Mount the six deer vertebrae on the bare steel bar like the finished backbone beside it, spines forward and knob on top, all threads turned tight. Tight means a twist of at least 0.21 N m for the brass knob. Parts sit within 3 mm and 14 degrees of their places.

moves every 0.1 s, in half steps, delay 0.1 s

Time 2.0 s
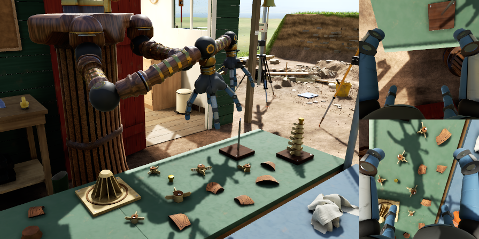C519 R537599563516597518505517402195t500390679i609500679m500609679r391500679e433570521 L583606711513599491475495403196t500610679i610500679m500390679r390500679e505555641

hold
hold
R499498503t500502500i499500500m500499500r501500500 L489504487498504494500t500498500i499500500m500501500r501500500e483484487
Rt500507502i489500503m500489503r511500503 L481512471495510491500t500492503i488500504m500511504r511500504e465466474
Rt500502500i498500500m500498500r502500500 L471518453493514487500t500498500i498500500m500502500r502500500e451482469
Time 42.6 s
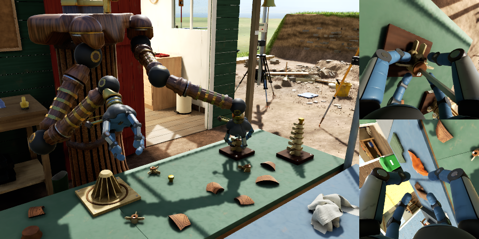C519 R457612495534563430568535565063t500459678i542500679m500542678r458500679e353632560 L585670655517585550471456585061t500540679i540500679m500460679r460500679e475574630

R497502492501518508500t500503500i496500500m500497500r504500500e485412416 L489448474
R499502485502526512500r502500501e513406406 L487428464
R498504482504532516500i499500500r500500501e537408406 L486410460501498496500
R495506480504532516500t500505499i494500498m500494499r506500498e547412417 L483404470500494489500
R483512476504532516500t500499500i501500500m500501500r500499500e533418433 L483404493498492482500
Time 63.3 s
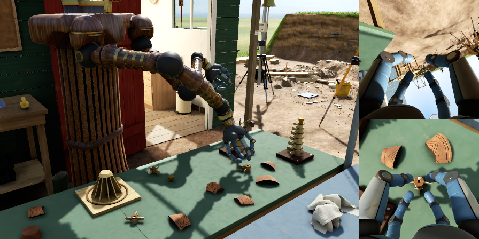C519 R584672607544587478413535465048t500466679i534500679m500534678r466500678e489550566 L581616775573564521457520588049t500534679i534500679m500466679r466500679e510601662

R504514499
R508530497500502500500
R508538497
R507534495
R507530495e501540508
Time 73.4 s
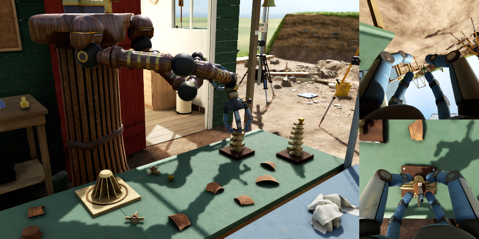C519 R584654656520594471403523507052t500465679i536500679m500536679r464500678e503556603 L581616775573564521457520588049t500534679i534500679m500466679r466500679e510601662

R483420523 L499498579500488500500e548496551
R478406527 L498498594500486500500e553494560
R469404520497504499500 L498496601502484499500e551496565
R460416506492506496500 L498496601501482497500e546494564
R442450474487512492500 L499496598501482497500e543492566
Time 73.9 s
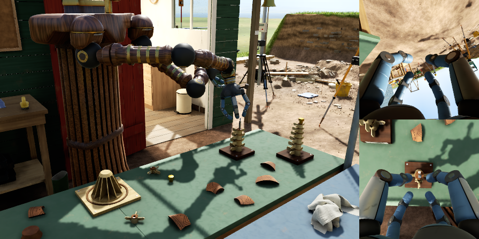C519 R580633662521593470403524507052t500464679i536500679m500536679r464500678e503544601 L582616797570565529447520583049t500534679i534500679m500466679r466500679e523600677

R425482444481516490500t500502500i498500500m500497499r501500500 L501494597502482499500e539490569
R421504426480516490500i497500499m500496498r502500499 L501496597502484499500e537490568
R424510423480516492500t500504499i493500498m500491497r507500498 L499496598502484499500e534490566
R426516423482516492500t500499500i501500500m500501500r499500500 L500496589502484499500e528490560
R426518423482516492500t500502499i497500499m500497499r503500499 L500496577502486499500e522492550
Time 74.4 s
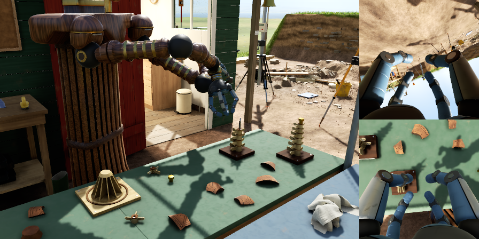C519 R561627647525585454407535515046t500467678i533500678m500532677r466500677e500535591 L583616825565565540435520574049t500534679i534500679m500466679r466500679e535597697

R424522423481516494500t500499501i502500502m500503502r499500502 L497496552502490499500
R424524425481518494500t500501500i498500500m500499500r501500500 L497496529501494497500
R421528428483520493500t500504499i494500498m500494498r506500498e496496489 L498496511
R418534436483522495500t500500501i501500500m500501500r500500501e500486506 L499496503500498500500
R413538448484524497500t500499501m500503501 L497498499
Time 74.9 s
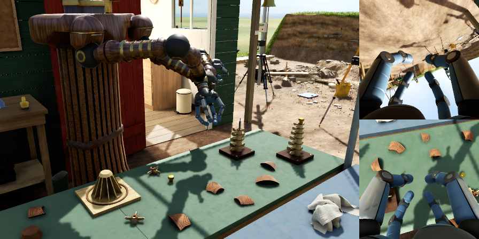C519 R541633627523574437413545522043t500468678i531500678m500530677r469500677e497533583 L583616838562564545430520569049t500534679i534500679m500466679r466500679e539595706

R411544464487526498500e509516520
R408548480493528498500t500499500e511516526
R406548493497530499500r499500500e509532514
R404548498504530501500
R402546499513528500500
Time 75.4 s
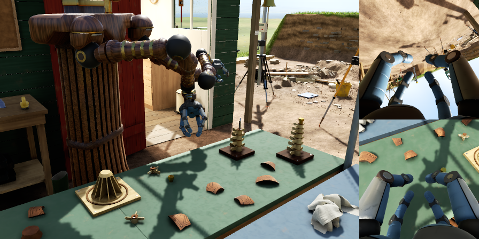C519 R517645619508568427422550538046t500467679i533500678m500533678r467500679e498536586 L583616838562564545430520568049t500534679i534500679m500466679r466500679e539595706

R400542489517526500500
R401538478521526499500e467550418
R403536467523524498500e453544398
R407536459525522498500e443530393
R411538453527520497500e429526391
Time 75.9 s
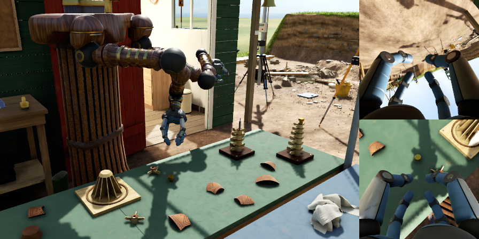C519 R490656615494579439435543562047t500467679i533500678m500533678r467500679e491548569 L583616838562564545430520568049t500534679i534500679m500466679r466500679e539595706

R417540451527520497500e419524391
R429544455524520496500
R445546464521516494500
R469536477514508497500
R487526488
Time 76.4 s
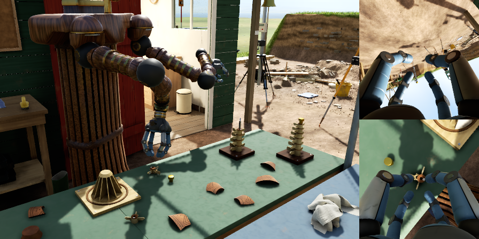C519 R470669604489591460450529581047t500467679i533500678m500533678r467500679e470555542 L583616838562564545430520568049t500534679i534500679m500466679r466500679e539595706

R497514497500502500500
hold
hold
hold
hold
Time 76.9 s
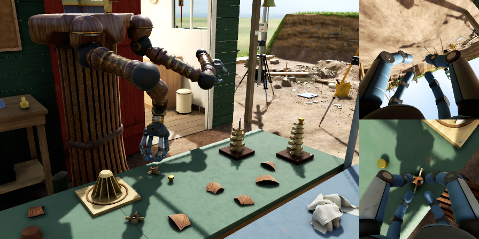C519 R468672603488592462451528583047t500467679i533500678m500533678r467500679e468557540 L583616838562564545430520568049t500534679i534500679m500466679r466500679e539595706

hold
L497496499
R499500498
hold
R497500499
hold
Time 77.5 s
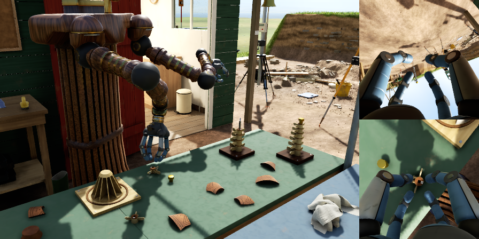C519 R468673603488592462451528583047t500467679i533500678m500533678r467500679e468557540 L583616838562564545430520568049t500534679i534500679m500466679r466500679e539595706

hold
R497516497e486528490
R497532492500498500500e473554484
R497538491e479546488
R497536491499498498500e487532494 L497496497
R497532492e480540492
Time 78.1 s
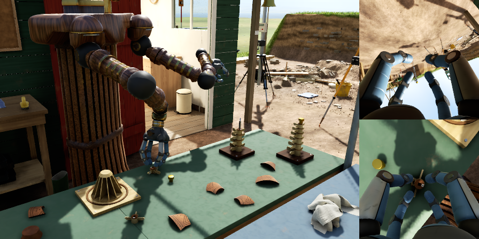C519 R468679601488592462450528582047t500467679i533500678m500533678r467500679e464565538 L583616838562564545430520568049t500534679i534500679m500466679r466500679e539595706

R496528495e469548485
R497520497e477534489
R499510496
R497504497
hold
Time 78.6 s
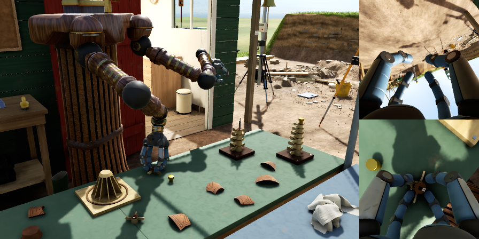C519 R468685600489592461450528582047t500467679i533500678m500533678r467500679e459574536 L583615838562564545430520568049t500534679i534500679m500466679r466500679e539595706

hold
Rt500503500i498500500m500498500r503500500
Rt500505500i496500500m500496500r505500500
Rt500505500
Rt500505500i496500500m500496500r505500500
Rt500505500i496500500m500496500r505500500
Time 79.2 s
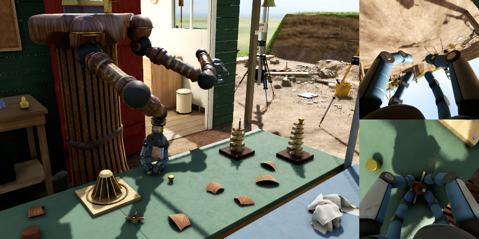C519 R468685600489592461450528582038t500472679i530500678m500530678r471500679e459574536 L583616838562564545430520568049t500534679i534500679m500466679r466500679e539595706

R498500501t500500499i496500500m500496500r505500500
Rt500499499i496500500m500501500r501500499
Ri496500500r500500499
Ri496500500
Ri495500500
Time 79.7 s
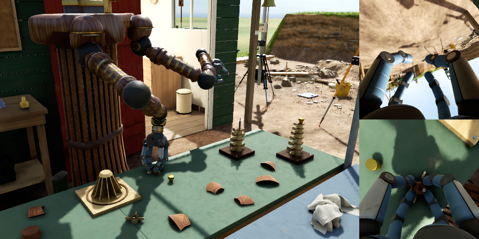C519 R468685600489592461450528582038t500472679i525500679m500529679r474500679e459574536 L583616838562564545430520568049t500534679i534500679m500466679r466500679e539595706

Ri500499500
Rt500503499i496499497m500495498r504500498
Rt500505498i493499496m500492497r507500497
Rt500504499i494500498m500494498r506500498
Rt500504498i494500497m500495498r506500498
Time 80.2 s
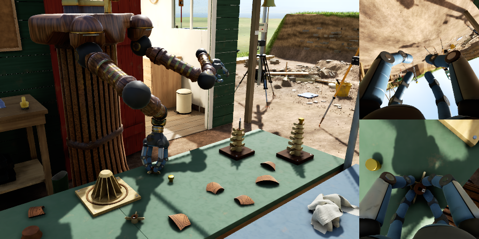C519 R468685600489592461450528582034t500473678i523500678m500527678r475500678e459574536 L583616838562564545430520568049t500534679i534500679m500466679r466500679e539595706

Rt500504498i493500496m500494497r507500497
Rt500505498i492500496m500493497
R497498499t500504498r508500496
R497486499t500503499
R500470500500498500500t500502499
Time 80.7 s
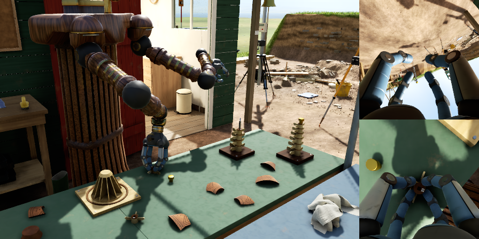C519 R468685600489592461450528582029t500476677i522499678m500525677r476499678e459574536 L583616838562564545430520568049t500534679i534500679m500466679r466500679e539595706

R508454506496486501500
R519442512490474501500
R542442523483462500500
R560448536480452499500t500502499i491501496m499493497r509501496
R570456541480448499500t500503498i490501495m499492496r510501495
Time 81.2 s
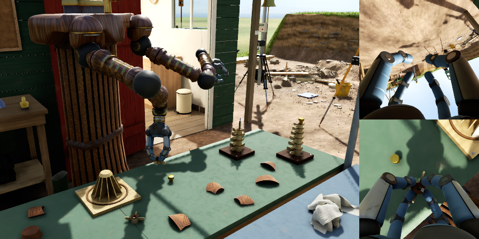C519 R476671604499588452433535565029t500477677i522499678m501525677r476499678e469565542 L583615838562564545430520568049t500534679i534500679m500466679r466500679e539595706

R572460540480446497500t500504498i489501494m499491496r512501494
R574464540481446494500
R574466540484446491500 L495496498
R573468538488444490500
R575468537490444489500
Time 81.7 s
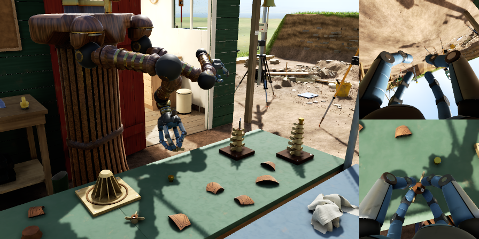C519 R498661615530578445413546517028t500477676i521499677m500525677r476499678e488553564 L583616838562564545430520568049t500534679i534500679m500466679r466500679e539595706

R574468535492444490500t500503499e518434538
R574468535495444491500e507428521
R572466534499442492500e494426506
R572466534502442493500e482430485
R573464531503442497500e461452439
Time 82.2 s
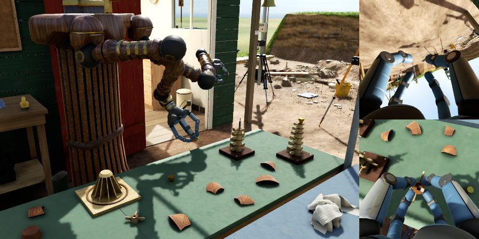C519 R520652625561571466421552467028t500477676i521499677m500525677r476499678e493535574 L583616838562564545430520568049t500534679i534500679m500466679r466500679e539595706

R574462529504442501500e442482408
R575460526505442502500e430492393
R576458528504442505500e429498402
R577456530505442507500e436494421
R579454531503442509500e451484447
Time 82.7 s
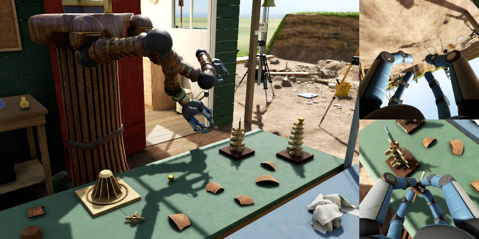C519 R542642636567574502447550432028t500477676i521499677m500525677r476499678e479527554 L583616838562564545430520568049t500534679i534500679m500466679r466500679e539595706

R574454529501446510500e470468475
R569458526502450512500e495444517
R554466521501462510500e510436539
R534474513502478506500e512446540
R518486508501486504500
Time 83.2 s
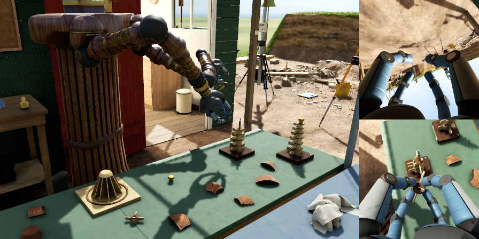C519 R560632644553580528476546414028t500477676i521499677m500525677r476499678e475515554 L583616838562564545430520568049t500534679i534500679m500466679r466500679e539595706

R514490503499488503500t500501499i492502496m500493497r510501495
R515488505499488503500i493502497m499495498r509501496
R513492506499488504500t499500500i494502497r508501496
R513490506499490504500t500501500i493502497r509501496
R519486506498490501500r508501496e513466553
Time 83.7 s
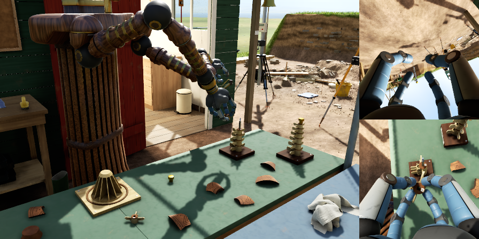C519 R564630646546582534485545412028t500477676i522499678m500525677r476499678e478502565 L583616838562564545430520568049t500534679i534500679m500466679r466500679e539595706

R521486505498490501500e508506510
R515490507497488503500e506540476
R518490508495484504500e508558463
R524488513496482506500e513578459
R527486516496480506500e516584467
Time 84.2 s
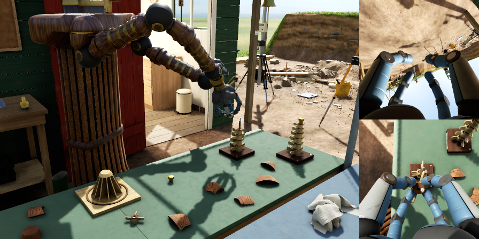C519 R571627649540584536495541409028t500477676i522499678m500525677r476499678e480504567 L583615838562564545430520568049t500534679i534500679m500466679r466500679e539595706

R528486518496478506500
R531488516495478504500i492502495m500494497r510501495
R541494519493474505500i492502496r509501496
R549500523491466505500i491502495m500493497r510501495
R536510519491472505500t500503499i490502495m499492496r512501494
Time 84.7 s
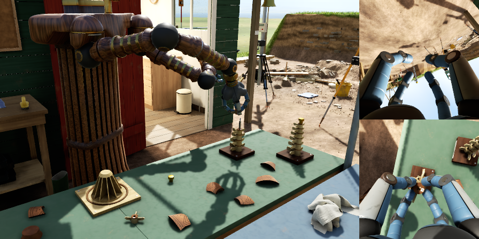C519 R582625655523589539517536408028t500477676i521499678m501525677r476499678e488527566 L583616838562564545430520568049t500534679i534500679m500466679r466500679e539595706

R516518509494486502500i489502495
R501512502497494499500t500502499i491502496m499493497r511501495
Rt499500500i493502497m499496498r508501496
hold
hold
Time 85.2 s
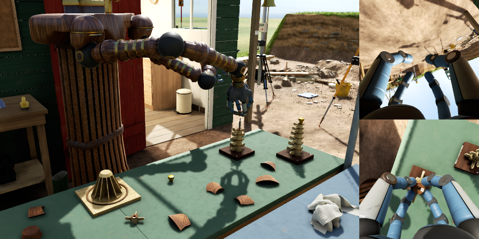C519 R584628656519590538523534409028t500477677i522499678m500525677r476499678e490531570 L583616838562564545430520568049t500534679i534500679m500466679r466500679e539595706

R499500498503502503500i493501496
R501500496507502508500
R500500494509500507500
R498502494509500507500
R496510495506502506500
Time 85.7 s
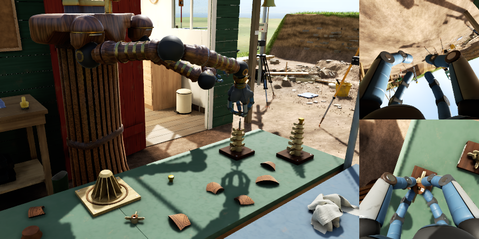C519 R585628655515589543521539410028t500477677i522499678m500525677r476499678e490535569 L583616838562564545430520568049t500534679i534500679m500466679r466500679e539595706

R497514497504502505500
R497518499503500503500
R497518499
R496516499
R496516499
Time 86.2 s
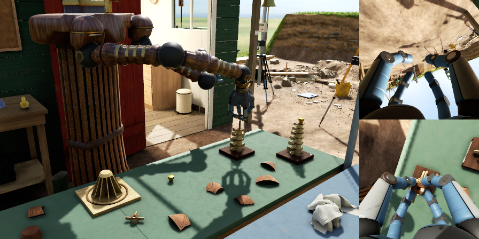C519 R585633655512588545519543412028t500477677i522499678m500525677r476499678e491541569 L583616838562564545430520568049t500534679i534500679m500466679r466500679e539595706

R496516499
R497516499
R497516499
R497520499
R497532499
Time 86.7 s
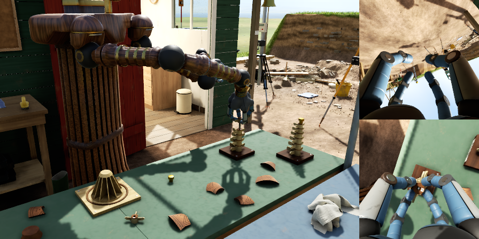C519 R584638655512588545519543412028t500477677i521499678m500525677r476499678e491544569 L583616838562564545430520568049t500534679i534500679m500466679r466500679e539595706

R497542499r509501496
R497536499
R497524499i495501498m500497499r507501497
R496512499i498500499m500499500r502500499
Rt500499500i501500500m500501500r499500500
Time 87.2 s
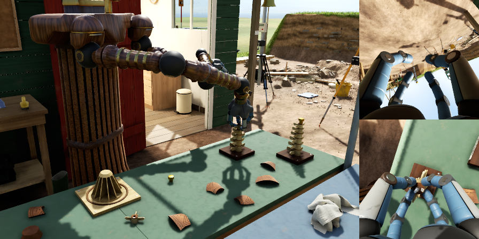C519 R584647655512588545519543412029t500477677i522499678m500525677r475499678e492550570 L583616838562564545430520568049t500534679i534500679m500466679r466500679e539595706

R497498499t500498500i501500500m500501500
Rt500498500i502500500m500502500r498500500
Rt500497500i502500500m500503500r497500500
Rt500493501i508500500m500507501r492501500
Rt500491501i510501500m500508501r490501500
Rt500493502i509501501r493501501
Ri506501501m500503501
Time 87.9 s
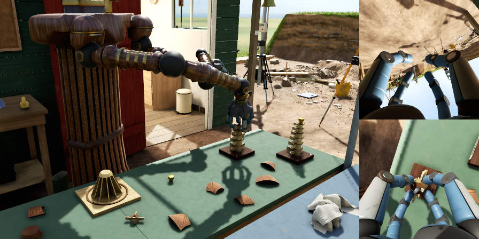C519 R585647655512588545519543412043t500469677i529499678m501532678r468499678e492550570 L583616838562564545430520568049t500534679i534500679m500466679r466500679e539595706

Rt500498501
hold
Ri501500500
Rm499500500
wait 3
R496496499
hold
hold
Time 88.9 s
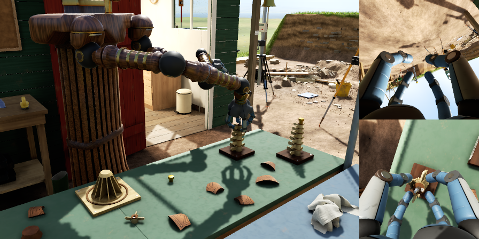C519 R584647655512588545519543412051t500465679i535500679m500535678r464500679e492550570 L583616838562564545430520568049t500534679i534500679m500466679r466500679e539595706

hold
R493474487
R491448476e490468484
R487424464
R482416455502502499500
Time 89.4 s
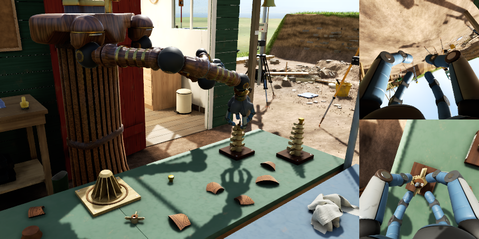C519 R583640651513588545519542411051t500465679i535500679m500535678r464500679e490546567 L583616838562564545430520568049t500534679i534500679m500466679r466500679e539595706

R465432438508516497500
R443458423511532494500t500502500i498500500m500499500r502500499
R426486412514542491500t500503499i496500499m500496499r506500498
R420508412515542488500t500502500i498500500m500499500r503500500
R431516431514534491500t500501500i498500500m500499500r502500500e430450446
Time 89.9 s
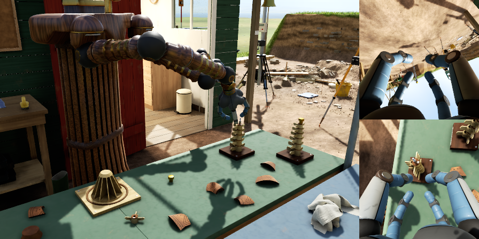C519 R571628632530583546499549413047t500467678i533500678m500533678r467500678e473530547 L583616838562564545430520568049t500534679i534500679m500466679r466500679e539595706

R446514449508526493500t500504499i494500498m500494498r505500498e459446481
R457514458504524494500t500501500i499500500m501500500r501500500e474440499
R459516464504522494500t500503498i495500498m500496498r505500498e491426522
R465516474503516497500t500499501i502500502m500502502r498500502e522408567
R474506482503510497500t500502499i498500499m500498499r502500499e536408589
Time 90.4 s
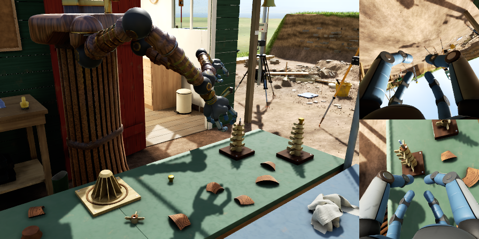C519 R558632619547577543483556419041t500470677i529500677m500530677r471500677e461509543 L583616838562564545430520568049t500534679i534500679m500466679r466500679e539595706

R480500486501508497500t500504498i494500497m500493497r506500497e521446558
R479504484499510498500t500499501i502500501m500501501r498500501e505484520
R478508480501510497500i504500502e501496504
R480504480501510497500e500498500
R481504483501510497500e498504494
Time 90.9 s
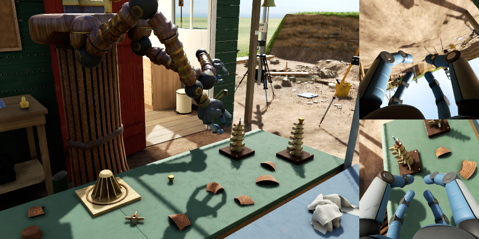C519 R553633614553575540477558422042t500469679i530500678m500531678r470500679e466493558 L583615838562564545430520568049t500534679i534500679m500466679r466500679e539595706

R481506483501508497500e494508489
R479506484501508497500e492510484
R475506477501514496500e489514476
R461514461500522494500e481518464
R448520449501528491500e473526454
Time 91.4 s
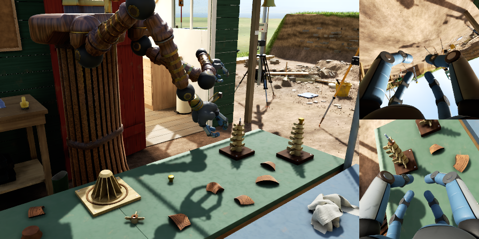C519 R548635608559573534470559425043t500469679i531500679m500531679r469500679e463493555 L583616838562564545430520568049t500534679i534500679m500466679r466500679e539595706

R440522439501534491500e469534448
R429526427499542490500e458550430
R422530419497548491500e444572414
R419530416495550493500e425590404
R419528416496550495500e410604403
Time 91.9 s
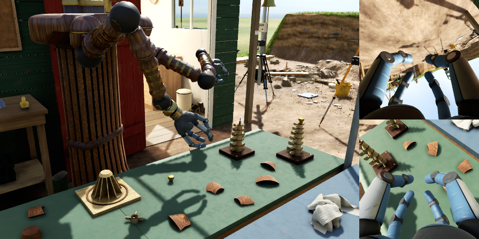C519 R530642588573568507449562440043t500469679i531500679m500531679r469500679e451504538 L583616838562564545430520568049t500534679i534500679m500466679r466500679e539595706

R421526416495550498500e397616409
R423526415494550502500e387624421
R424524417495550504500e379626435
R424520417498550505500e399600460
R425520416499550509500e438550480
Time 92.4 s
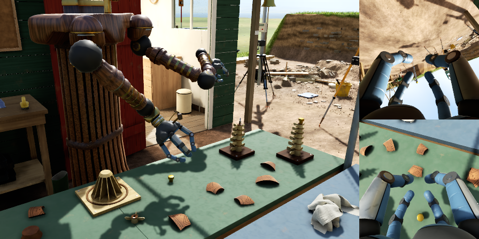C519 R508650564566569471425558468043t500469679i531500679m500531679r469500679e421535515 L583615838562564545430520568049t500534679i534500679m500466679r466500679e539595706

R427520416501550510500e461518491
R427518416504550511500e459508493
R427518414504548511500e457502494
R426518412507548513500
R426520412511548513500
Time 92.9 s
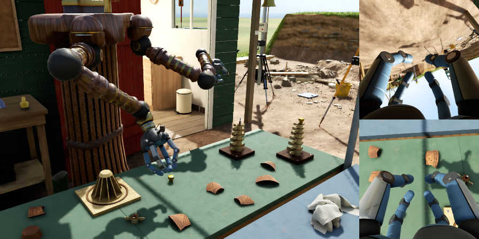C519 R486656539539576449414550507043t500469679i531500679m500532679r469500679e404541512 L583615838562564545430520568049t500534679i534500679m500466679r466500679e539595706

R427522414513546512500
R427524414514546510500
R427528414516546509500
R432532418517544507500
R443538429517538505500
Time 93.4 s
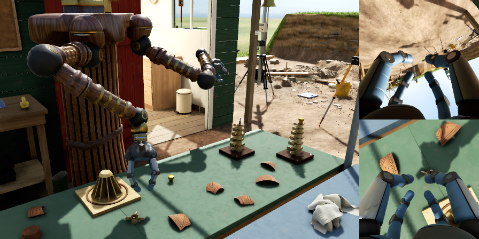C519 R464664516508586450422537551043t500469679i531500679m500532679r469500679e388538511 L583615838562564545430520568049t500534679i534500679m500466679r466500679e539595706

R458540447514530503500
R478534469507518502500
R493522487
R499510498500500500500
hold
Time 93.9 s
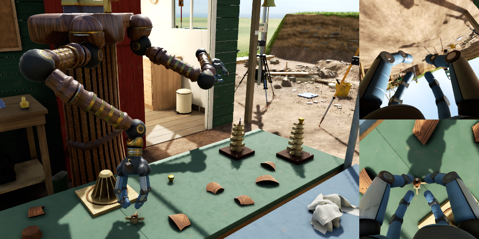C519 R456673505498590457433530567043t500469679i531500679m500532679r469500679e381542512 L583615837562564545430520568049t500534679i534500679m500466679r466500679e539595706

hold
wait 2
R499498503
R499498504
hold
hold
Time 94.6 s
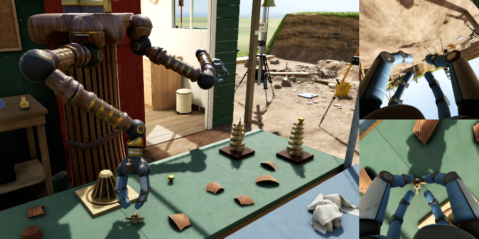C519 R456673506498590457432530567043t500469679i531500679m500532679r469500679e381542512 L583615838562564545430520568049t500534679i534500679m500466679r466500679e539595706

hold
R506512500
R512528498
R507536495
R500534494e506536500
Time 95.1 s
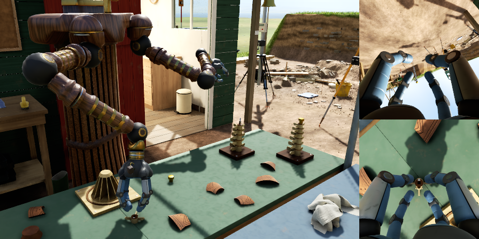C519 R458677505498590457432530567043t500469679i531500679m500532679r469500679e383545511 L583615838562564545430520568049t500534679i534500679m500466679r466500679e539595706

R498530494e488550502
R498526494e476558504
R499516496e484540504
R499510498e496520501
Re506506500
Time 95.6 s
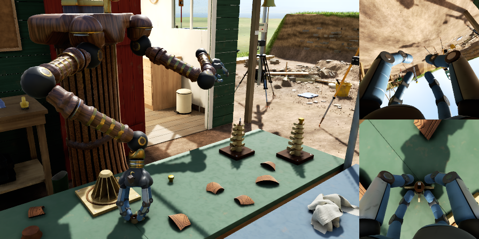C519 R458684503498590457432530567043t500469679i531500679m500532679r469500679e380556512 L583615838562564545430520568049t500534679i534500679m500466679r466500679e539595706

hold
R499498503
Rt500503500i498500500m500497500r503500500
Rt500505500i495500500m500495500r505500500
Rt500505500m500495500r506500500
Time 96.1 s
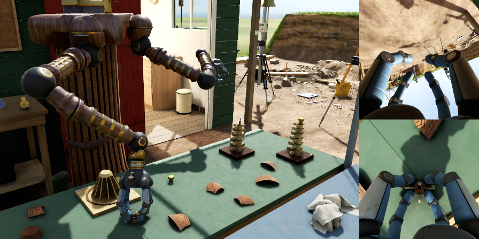C519 R458685503498590457432530567041t500470679i531500679m500530679r470500679e380557512 L583615838562564545430520568049t500534679i534500679m500466679r466500679e539595706

Rt500505500i495500500m500495500r506500500
Rt500505500i495500500m500499500r501501500
Rt500505500i495500500r500501499
Rt500505500i495500500
Rt500505500i499500500
